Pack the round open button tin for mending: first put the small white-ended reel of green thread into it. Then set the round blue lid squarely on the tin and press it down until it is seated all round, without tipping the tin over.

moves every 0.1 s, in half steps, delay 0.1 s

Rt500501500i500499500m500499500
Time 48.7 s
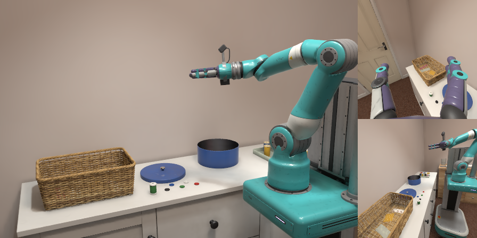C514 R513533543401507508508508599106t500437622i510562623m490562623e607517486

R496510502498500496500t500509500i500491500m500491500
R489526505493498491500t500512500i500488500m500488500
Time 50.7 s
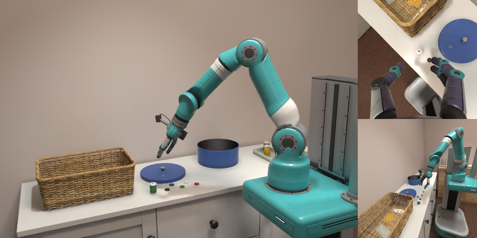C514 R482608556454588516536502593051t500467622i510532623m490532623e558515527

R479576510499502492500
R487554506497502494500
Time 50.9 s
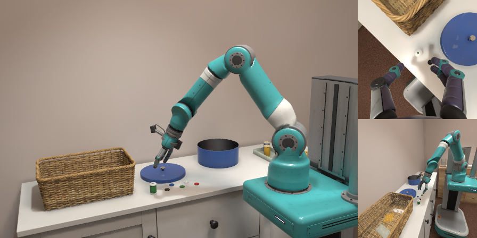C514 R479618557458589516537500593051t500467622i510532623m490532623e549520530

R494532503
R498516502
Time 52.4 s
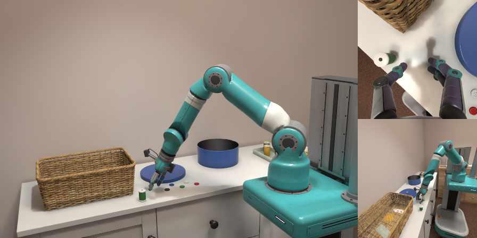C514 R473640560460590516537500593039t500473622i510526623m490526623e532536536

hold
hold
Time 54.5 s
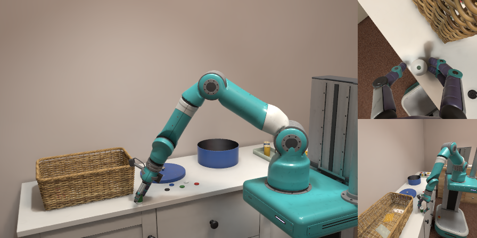C514 R460641542455589510522500598041t500472622i510527623m490527623e527540527

Rt500505500i500496500m500496500
Rt500505500i500496500m500496500
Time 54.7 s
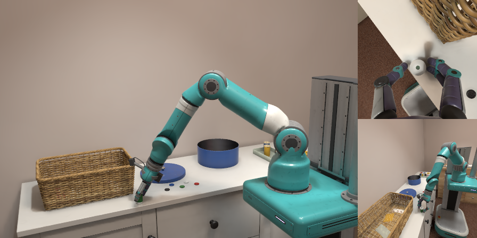C514 R461641542455589510522500598035t500475622i510524623m490524623e527540528

Rt500505500i500496500m500496500
Rt500505500i500496500m500496500
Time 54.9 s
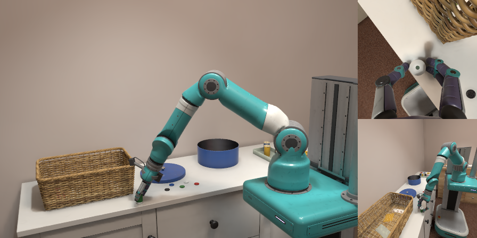C514 R461641542455589510522500598030t500478622i510522623m490522623e527540528

Rt500505500i500496500m500496500
Rt500505500i500496500m500496500
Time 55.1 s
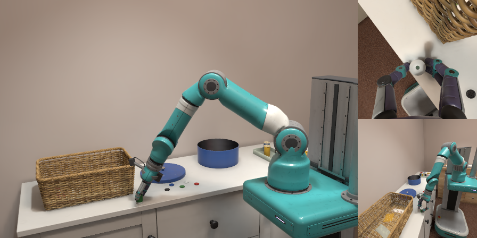C514 R461641542455589510522500598025t500481622i510520623m490520623e527540528

Rt500505500i500496500m500496500
Rt500505500i500496500m500496500
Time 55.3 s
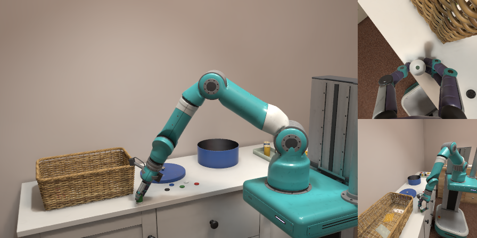C514 R461641542455589510522500598018t500485622i510517623m490517623e527540528

Rt500505500i500496500m500496500
R500496500t500505500i500496500m500496500
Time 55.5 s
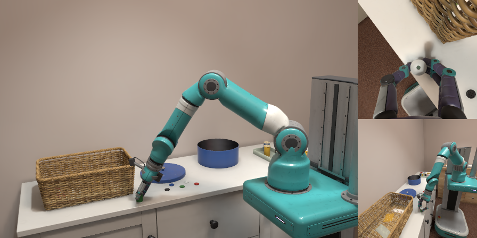C514 R461641542455589510522500598015t500487622i510516623m490516623e527540528

R500480500t500500499i500496500m500498500
R502460502t500504498i500498499m500498499
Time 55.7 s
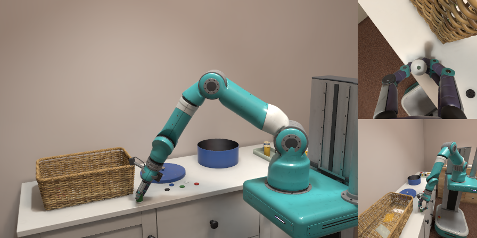C514 R461639542455589510522500598013t500488623i510514623m490515623e528539527

R507434509t500508496i500495498m500495498
R514414519500504500500t500512495i500493497m500492497
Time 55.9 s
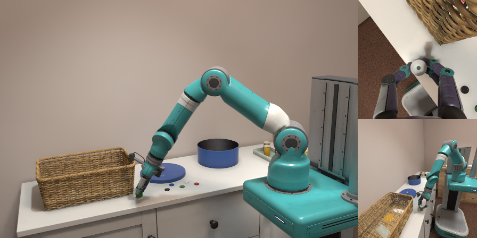C514 R461635543455589510522500598012t500488622i510514623m490514623e529537527

R528410531500510500500
R540416548500514500500m500491497
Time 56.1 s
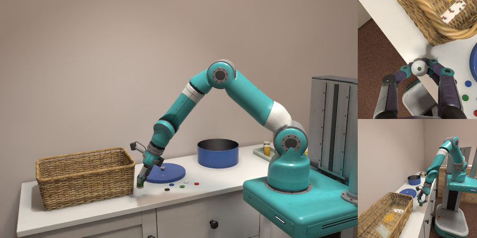C514 R463625545455588511524500597009t500490621i510513622m490514623e534531527

R549434563500518500500
R559454574500520500500
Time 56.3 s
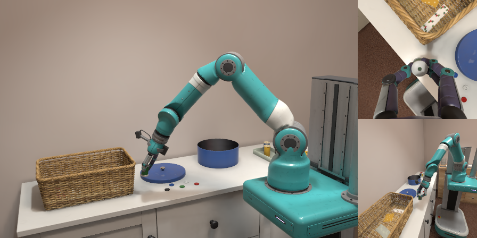C514 R468616551455588514529500596009t500490621i510513622m490514623e541526528

R566476581500522500500
R568490585502526500500
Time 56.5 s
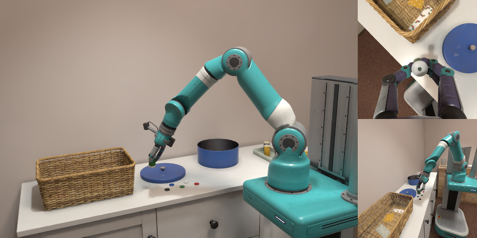C514 R474612559456588517537501593009t500490621i510513622m490514623e546522530

R570498585502528498500
R570502585500528498500
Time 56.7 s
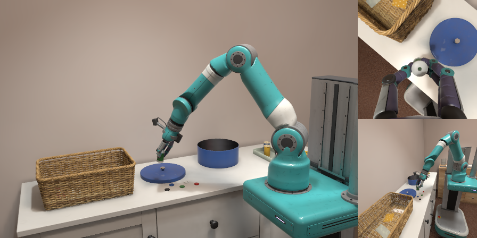C514 R484611571458588522548500588009t500490621i510513622m490514623e552519533

R570502585500528500500
R570502587502528500500
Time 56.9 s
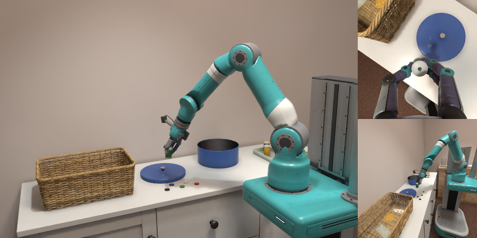C514 R490611578460588525555501584009t500490621i510513622m490514623e554519535

R570502587502528500500
R570504587502528498500
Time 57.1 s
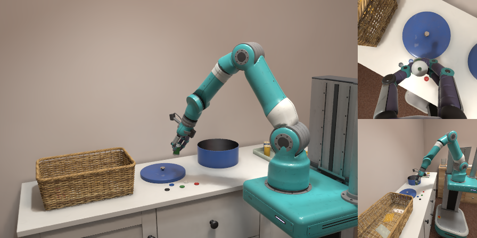C514 R497611587462588530563501578009t500490621i510513622m490514623e557519538

R570504587502528498500
R570502585500528500500
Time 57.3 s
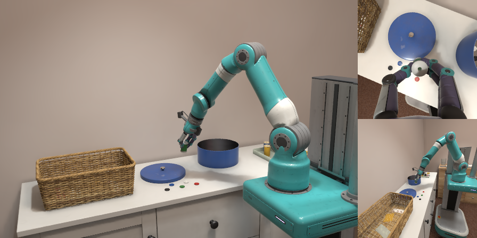C514 R506612599467588534572500569009t500490621i510513622m490514623e560519543

R570502587502528500500
R570502587502526500500
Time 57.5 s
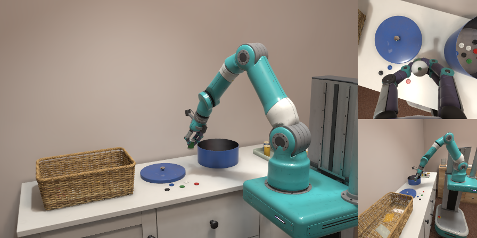C514 R512612606469588536578501563009t500490621i510513622m490514623e561520544

R570502585502526500500
R570502587502526498500t500508497m500490496
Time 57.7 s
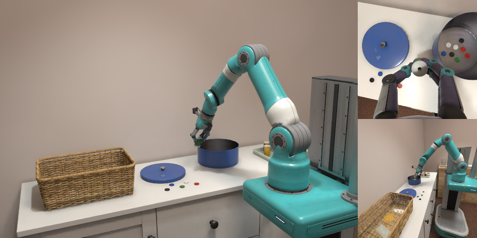C514 R520612615473588539583501556009t500490621i510513622m490514623e563521548

R570502587502524498500
R568502585502522500500
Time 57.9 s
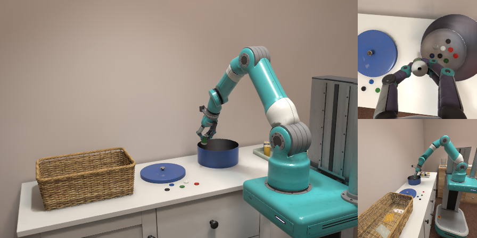C514 R527612624477588542588500547009t500490621i510513622m490514623e565523553

R568502581502522500500
R563502575502520500500
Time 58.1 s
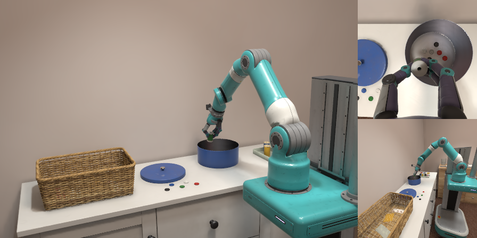C514 R535612634480588544592501540009t500490621i510512622m490514622e567525557

R547502559502514500500
R531502539502510500500
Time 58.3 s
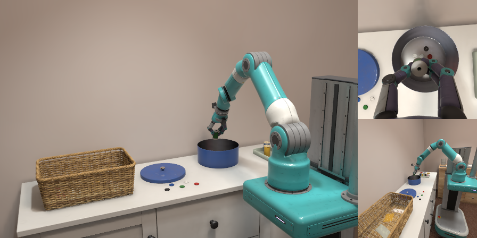C514 R541612641483588545594501534009t500490621i510512622m490514622e569528561

R516504518
R505506507
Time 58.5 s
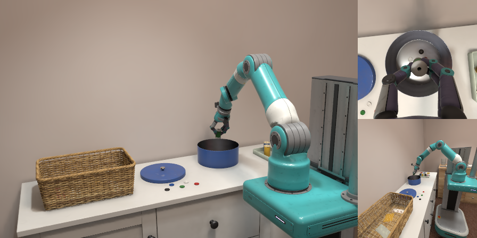C514 R544612645484588546595501531009t500490621i510512622m490514622e570530564

R500506502
hold
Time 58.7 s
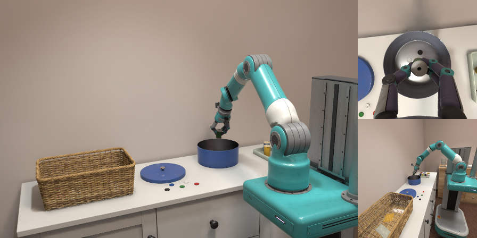C514 R544613645485587546595500531009t500490621i510512622m490514622e570530565

hold
hold
R491512505
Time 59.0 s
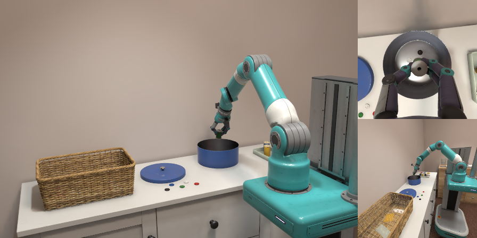C514 R544613645485587546595500531009t500490621i510512622m490514622e570530565

R481528512500498498500
R472548519500496498500
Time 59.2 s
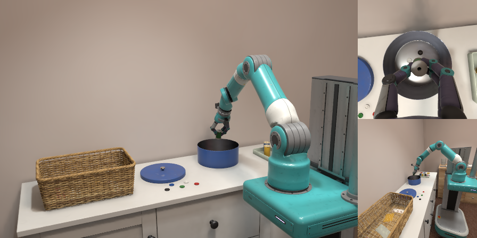C514 R543614645485587546595500531009t500490621i510512622m490514622e570531565

R467564526500496500500
R469574526500496502500
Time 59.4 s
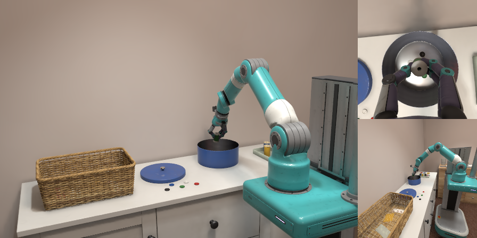C514 R540619647485588546595499532009t500490621i510512622m490514622e568535569

R472576521500496502500
R481562514
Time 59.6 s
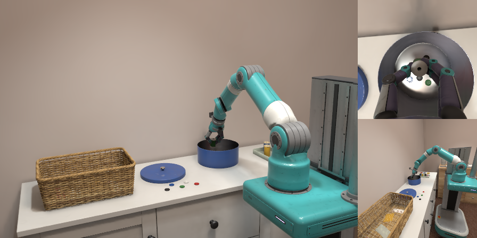C514 R537628650484588545594500534009t500490621i510512622m490514622e565542573

R491544509502498500500
R497530506
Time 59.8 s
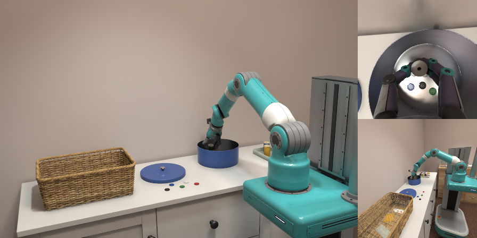C514 R535635652483588545594500535009t500490621i510512622m490514622e563548576

R500522502
hold
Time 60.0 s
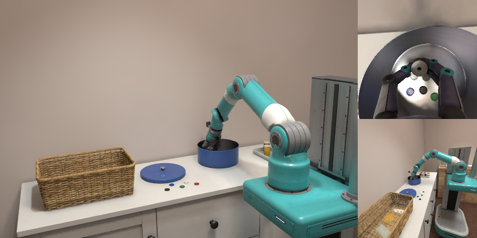C514 R534638653483588545594500535009t500490621i510512622m490514622e563550577

R500502500
hold
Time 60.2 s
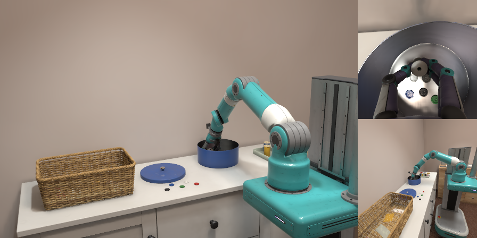C514 R534640653483587545594500535009t500490621i510512622m490514622e563551577

hold
Rt500504498i500497499m500495498
Rt500501500i500499500m500499500
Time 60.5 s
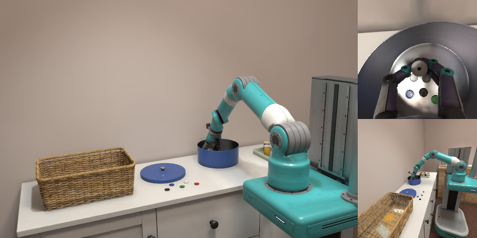C514 R534640653483587545594500535009t500490621i510512622m490514622e563551578

Rt500498500i500502500m500502500
Rt500497500i500503500m500503500
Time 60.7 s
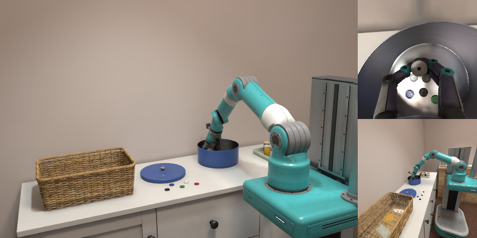C514 R534640653483587545594500535011t500488622i510513622m490515623e563551577

Rt500496500i500504500m500504500
Rt500490500i500508500m500508500
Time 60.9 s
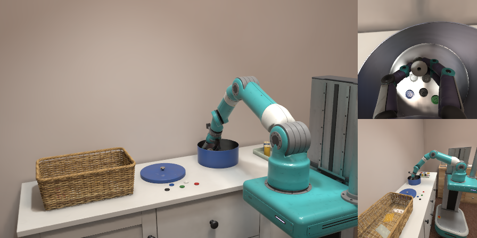C514 R534640653483587545594500535014t500487622i510514622m490516623e563551577

Rt500488500i500509500m500509500
Rm500506500
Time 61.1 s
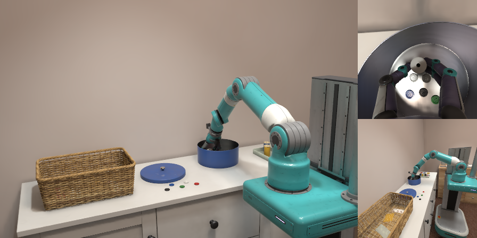C514 R534640653483587545594500535023t500482622i510518622m490520623e563551577

Ri500505500
Ri500503501
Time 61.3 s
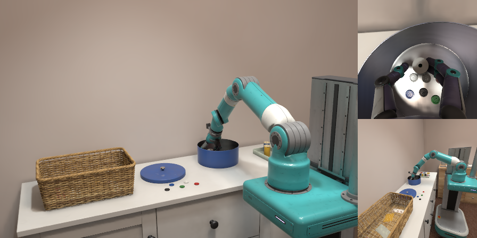C514 R534640653483587545594500535034t500476622i510523622m490524623e563551577

R500492500
R502478496m500501500
